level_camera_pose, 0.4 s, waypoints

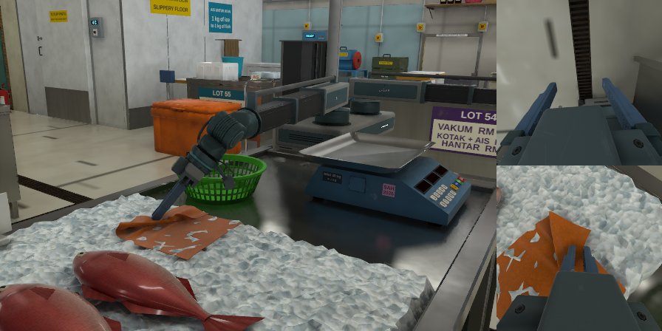R -195 361 912, -62 76 -18, -15 11 98, 13. L 1127 418 1550, 0 100 0, -58 0 -81, 80. Camera 1168, 0 26 97, 100 -1 0
R451590478438576482485511598013 L782604637500600500442500419080

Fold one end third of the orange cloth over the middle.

R451590475437576487485504599053
